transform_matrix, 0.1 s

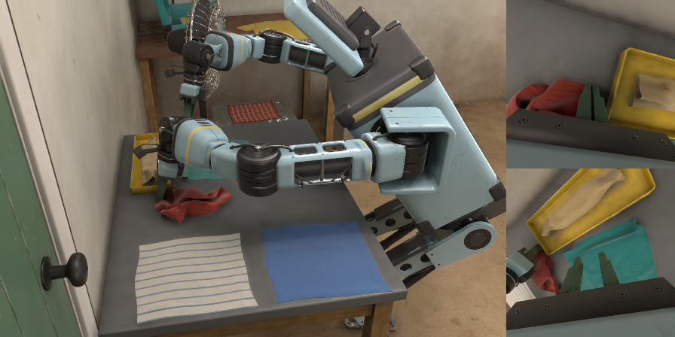R 651 -105 890, 21 22 -95, -9 -97 -24, 28. L 704 121 776, 31 8 -95, 22 -98 -1, 2. Base. Camera 382 1228 1554, 4 -85 -53, -100 -4 -2
right matrix: 0.974 -0.093 0.205 0.651 -0.138 -0.966 0.218 -0.105 0.178 -0.241 -0.954 0.890; gripper: 0.028
left matrix: 0.927 0.216 0.308 0.704 0.203 -0.976 0.075 0.121 0.316 -0.007 -0.949 0.776; gripper: 0.002
base: 0.000 0.000 0.000

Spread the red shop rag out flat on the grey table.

right matrix: 0.974 -0.093 0.204 0.651 -0.138 -0.966 0.218 -0.105 0.177 -0.241 -0.954 0.890
left matrix: 0.928 0.216 0.304 0.704 0.201 -0.976 0.079 0.122 0.314 -0.012 -0.949 0.771; gripper: 0.003
